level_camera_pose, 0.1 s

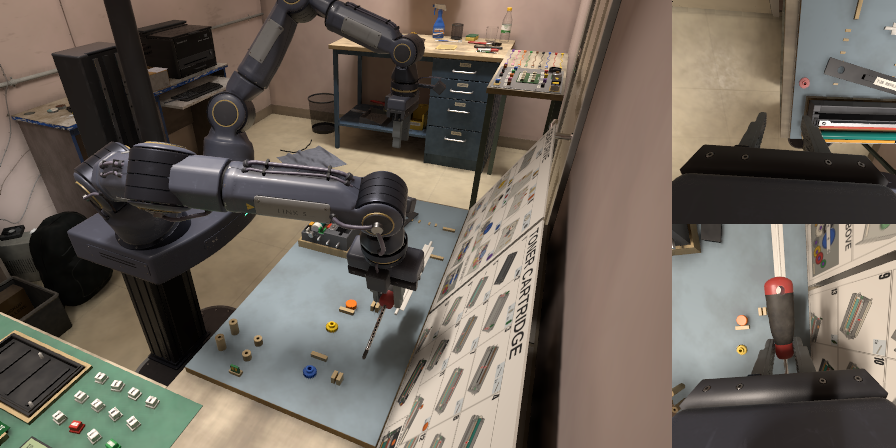R 78 524 564, 11 97 23, 91 0 -41, 26. L 162 466 1105, -2 100 -3, -45 -3 -89, 50. Base. Camera 636, -1 55 83, 100 2 0
R519631391511597523591500459026 L540617526498600497455497411050 B500500500

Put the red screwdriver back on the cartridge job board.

R521639380505599509591500458000 L542618529499600499458499409050
